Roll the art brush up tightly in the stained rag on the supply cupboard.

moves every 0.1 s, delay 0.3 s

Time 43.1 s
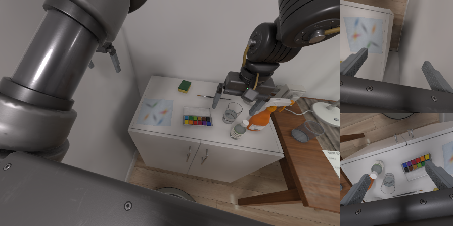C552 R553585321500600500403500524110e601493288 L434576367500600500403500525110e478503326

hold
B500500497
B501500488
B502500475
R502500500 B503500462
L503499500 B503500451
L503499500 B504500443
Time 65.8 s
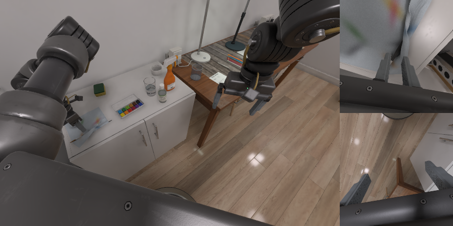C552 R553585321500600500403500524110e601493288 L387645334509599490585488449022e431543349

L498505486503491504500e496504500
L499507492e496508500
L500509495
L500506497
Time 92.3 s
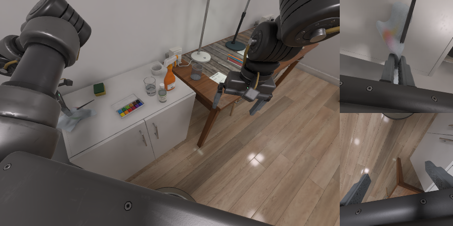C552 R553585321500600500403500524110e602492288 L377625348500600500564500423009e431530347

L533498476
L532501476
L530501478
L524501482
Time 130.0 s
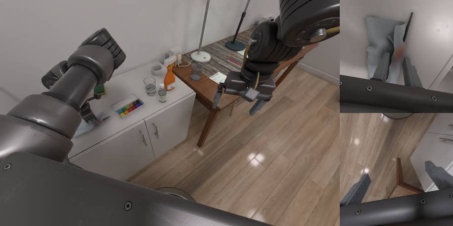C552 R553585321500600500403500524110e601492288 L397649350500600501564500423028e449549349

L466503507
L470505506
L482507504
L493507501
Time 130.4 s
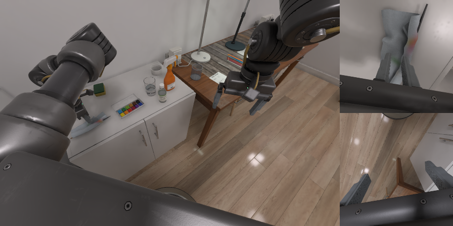C552 R553585321500600500403500524110e601492288 L386645352500600501564500423022e439547350

hold
L500501500
hold
hold
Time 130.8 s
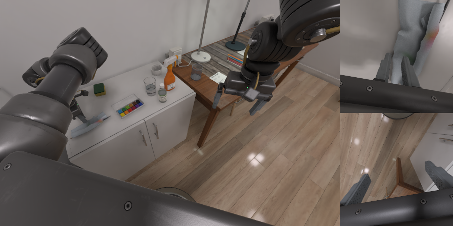C552 R553585321500600500403500524110e601492288 L381648353500600500564500423022e434549350

L500504500
L501508500
L501511500499500500500
L501512501
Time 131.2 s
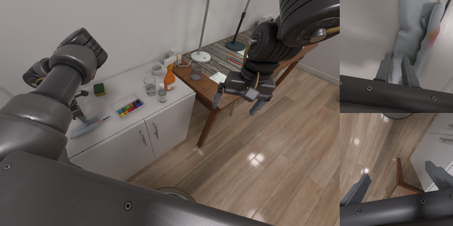C552 R553585321500600500403500524110e601492288 L381648353500600501564500423022e434549350

L501511500
L500508500
L500504500
hold
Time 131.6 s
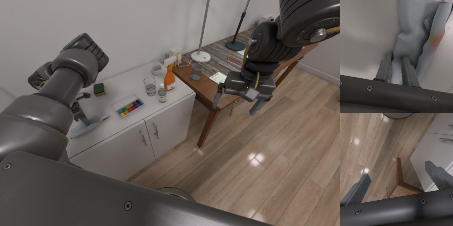C552 R553585321500600500403500524110e601492288 L382653354500600500564500423022e434553349

L500503500500499500494
hold
hold
L500503500500501501494
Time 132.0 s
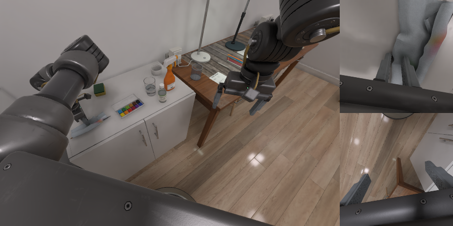C552 R553585321500600500403500524110e601492288 L381653354500600500564500423022e433554350

L500503500500501501494
L499503500500500500496
L499503501500500500497
hold
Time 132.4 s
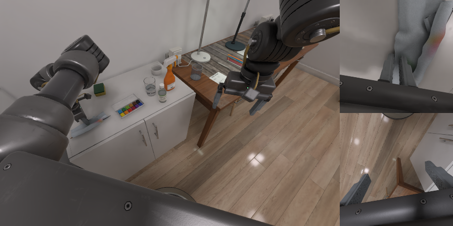C552 R553585322500600500403500524110e601492289 L382653354500600499564500423010e434554350

L500503501500500500497
hold
L500502499502500501500e502498500
L501499498504500503500e509494500
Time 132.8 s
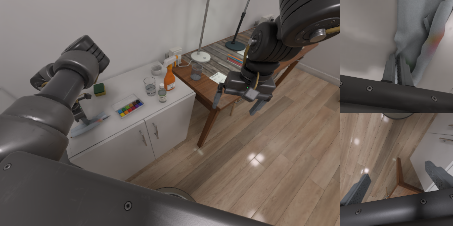C552 R553585322500600500403500524110e601492289 L382653354500600499564500423003e434554350

L503496497505500505497
L504493496506500506500
L505491494509500507500
L506490493512500509504
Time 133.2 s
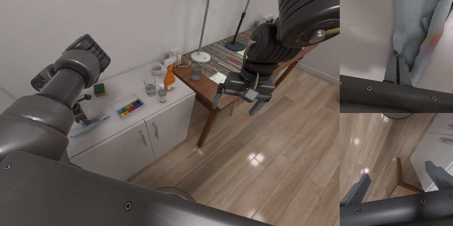C552 R553586321500600500403500524110e601493288 L382654353498600503564504424002e435553350

L506490492512500511500
L506491492511500510500
L507493492510500509500
L508495490510500508500
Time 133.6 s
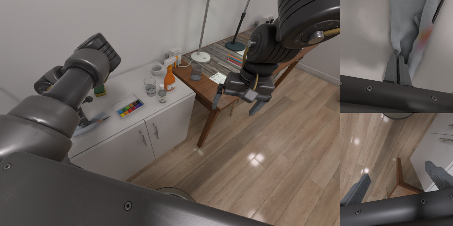C552 R553586321500600500403500524110e601493289 L384650350484597519562524426002e448552349

L510496488508500507500
L509497488506500506500
L510500489503500502500
L511504487498500498500
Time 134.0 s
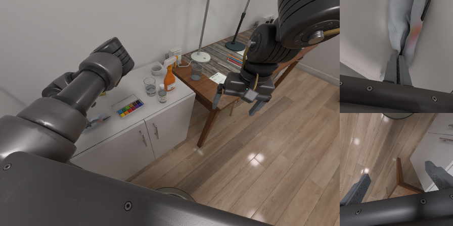C552 R553586321500600500403500524110e601493289 L388647346473591532558542430002e457555347

L511507487494500495500
L510509488492500493500
L509509490492500493500
L507509492493500494500
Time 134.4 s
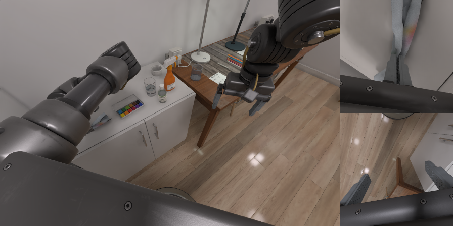C552 R553586321500600500403500524110e601493289 L392649341474592531559540430002e460556347

L505506494495500496500
hold
hold
hold
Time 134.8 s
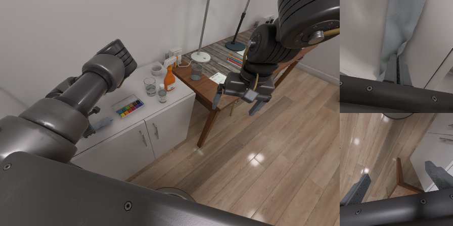C552 R553586321500600500403500524110e601493289 L395652338481596522561529427002e457556347

hold
hold
L500500500500500500520
hold
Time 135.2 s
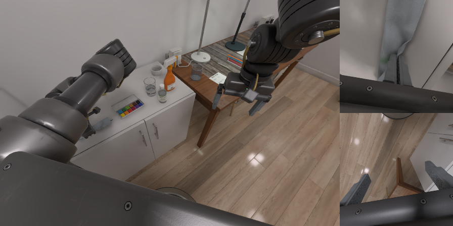C552 R553586321500600500403500524110e601493289 L395652337482596521562528426002e456555348

hold
hold
hold
hold
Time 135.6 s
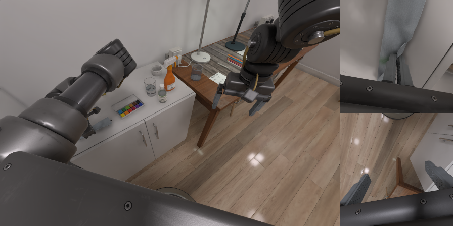C552 R553586321500600500403500524110e601493289 L395652337482596521562528426012e456555348

L500499500
L500495499499500499500
L501490499498500498500
L501485499497500497500
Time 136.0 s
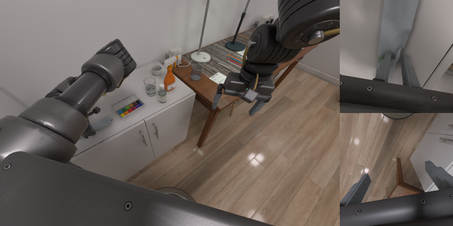C552 R553586321500600500403500524110e601493289 L395652337482596521562528426022e456556348

L501483500497500497512
L500487502496500496500
L500494505494500495500
L499498509491500492500
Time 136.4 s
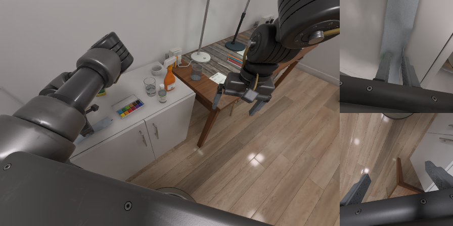C552 R553586321500600500403500524110e601493289 L396647337485597518562524425022e455551348

L499499513489500490500
L498499515488500490500e480489502
L498500514488500491500
L499500510491500493500
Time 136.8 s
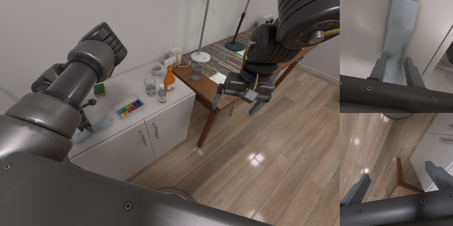C552 R553586321500600500403500524110e601493289 L396645341496600506564507424034e449544349

L499499506495500495500
L500499503498500497500
L500499501499500499500
hold
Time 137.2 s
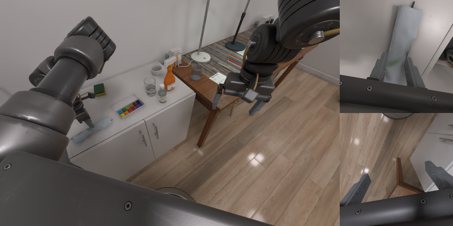C552 R553586321500600500403500524110e601493289 L395645345506600493564491424034e443543349

hold
L501501500
L503505502
L505510504501500501500
L505516503
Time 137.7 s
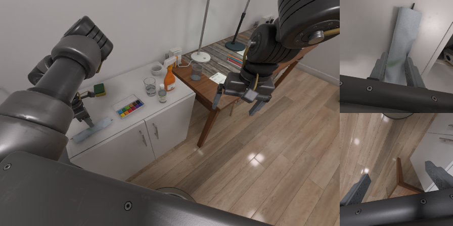C552 R553586321500600500403500524110e601493289 L395644345507599492564489424034e441542349

L504519501
L502517499
L501514499500500500494
L500508499
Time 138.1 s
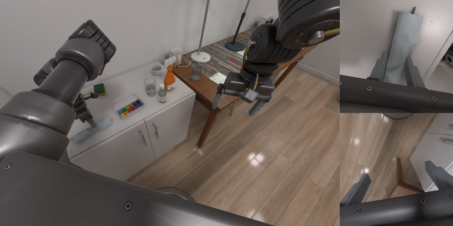C552 R553586321500600500403500524110e601493289 L397648346506600492564490424034e443545349

hold
L500501499500500500494
hold
L500501500500500500494
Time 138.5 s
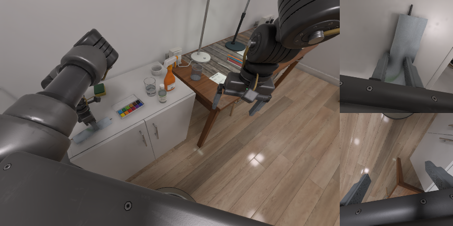C552 R553586321500600500403500524110e601493289 L397654346506600492564490424028e443550350

hold
L500501500500500500494
hold
L499501500500500500496
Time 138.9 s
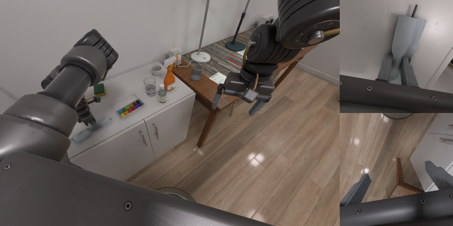C552 R553586321500600500403500524110e601493289 L397654346506600492564490424017e443550350

hold
L500501500500500500497
L500501500
hold
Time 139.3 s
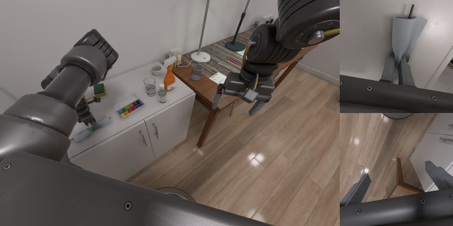C552 R553586321500600500403500524110e601493289 L397654346506600492564490424009e442550350

L500500500
L500495500501500501500
L499489501503500502500
L498480503505500504500
L497475504506500505500
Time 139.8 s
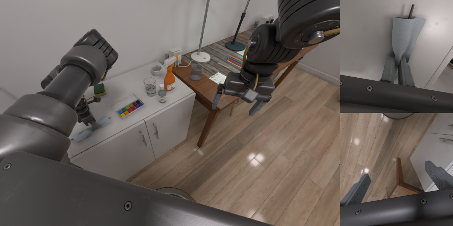C552 R553586321500600500403500524110e601493289 L397654346506600492564490424009e443549350

L496479504506500506500
L495488505507500506500
L492493509511500509500
L489494513516500513500
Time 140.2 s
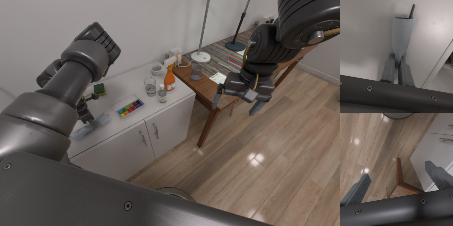C552 R553586321500600500403500524110e601493289 L396647347502600499564498423008e447545349

L487494516519500517497e529508495
L485493518521500519500
L486494517520500518500
L487496515518500516500
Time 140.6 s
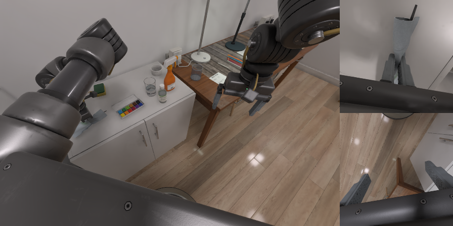C552 R553586321500600500403500524110e601493288 L393643351489598514563518425008e454543348

L489498512515500512500
L491499510512500510500
L488499512513500512500
L486500515516500514500e536563472
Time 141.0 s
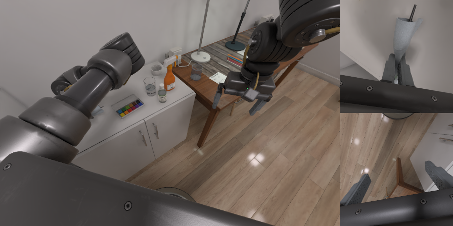C552 R553585321500600500403500524110e601492288 L387640358465585540554553435007e466552345

L488501515517500514500e533569465
L491502514517500513500e524567463
L496504508511500508500
L501507501503500502500
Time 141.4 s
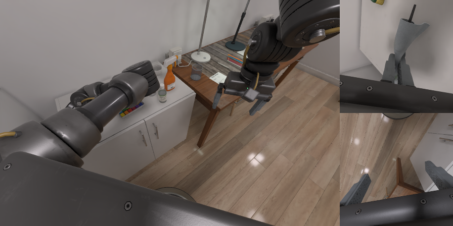C552 R553585321500600500403500524110e601492288 L382639363452568555544573447007e478571338

L505511493495500497500
L511516486491500493500
L513515484490500492500
L512512485490500492500
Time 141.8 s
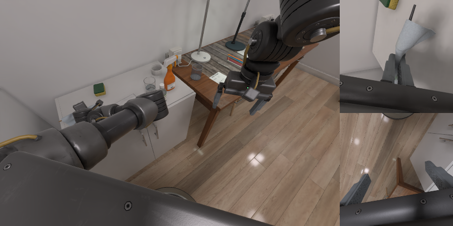C552 R553585321500600500403500524110e601492288 L380641366446554564535584458007e484587329

L512511484489500491500
L515511482488500489500
L514509484489500490500
L511506488492500493500
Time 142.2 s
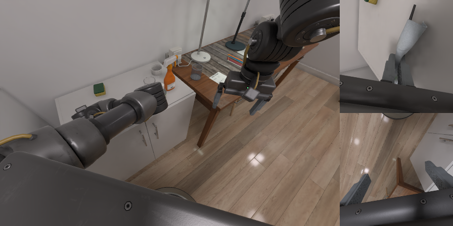C552 R553585321500600500403500524110e601492288 L385648360453569555544572447007e481578334

L507504493495500496500
hold
L500500499499500499500
hold
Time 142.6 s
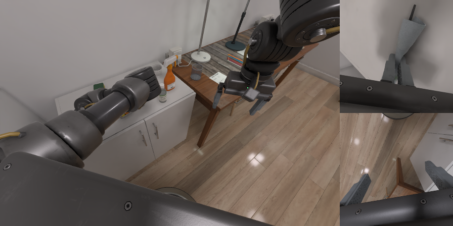C552 R553585321500600500403500524110e601492288 L390651354461580546551560438007e477571339

L500500500
hold
L500500500500500500523
L500498500
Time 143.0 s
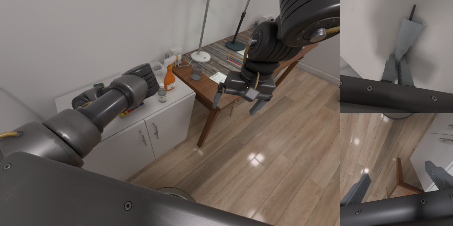C552 R553585321500600500403500524110e601492288 L391651353463582544552558437007e475569340

L500497500
L501498499
hold
L502496498499500499500
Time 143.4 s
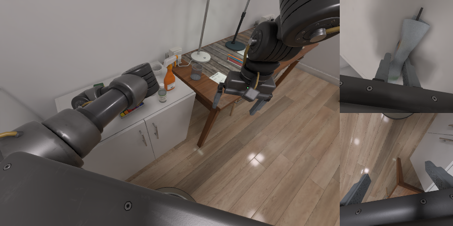C552 R553585321500600500403500524110e601492288 L391650354463581544552558437029e475569340

L503492496498500498500
L505485493496500497500
L506481491495500496530
L505482493495500495500
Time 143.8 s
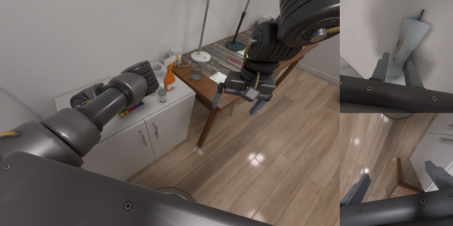C552 R553585321500600500403500524110e601492288 L392649353464583543553556437030e474566341

L501487496494500495500e480468509
L497488499491500493500
L494485501488499490500
L491480502485500487500
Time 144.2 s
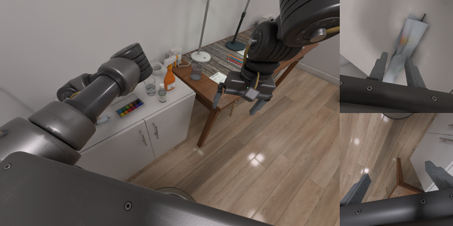C552 R553585321500600500403500524110e601492288 L393642350468587538556549433043e470556344

L489477503483500484500
L489476503483500485500
L489479502485500487500
L493484501489500491500
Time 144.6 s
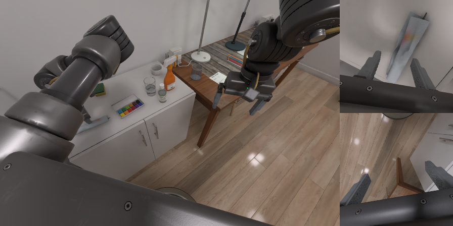C552 R553585321500600500403500524110e601492288 L390634351485597518563523426060e453537347

L495490501492500494500
L498495500
L499498500499500499500
hold
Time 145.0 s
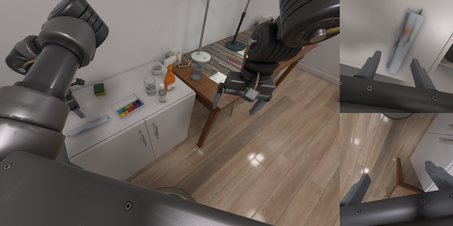C552 R553585321500600500403500524110e601492288 L387628352499600502564502423060e443530347

hold
hold
L502506498501501501494
L504514497501502501500
L508525495502504502500
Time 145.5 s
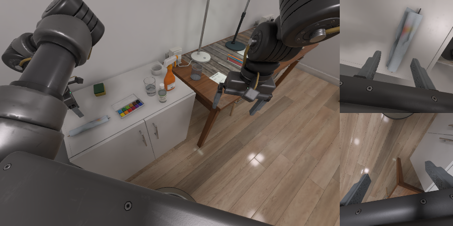C552 R553585321500600500403500524110e601492288 L386627352500600500564500423060e440529347

L510534493504506504494
L510538492504506504500
L509535493503505503496e510527502
L504529497502503502500
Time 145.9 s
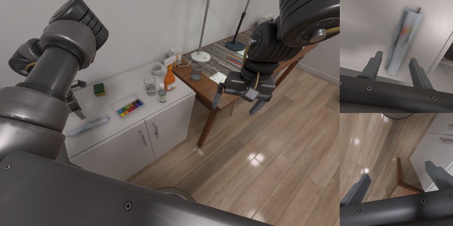C552 R553585321500600500403500524110e601492288 L388632351499600502562502421054e443534348

L501525499
L499520500501500500500
L500515501
L500508501
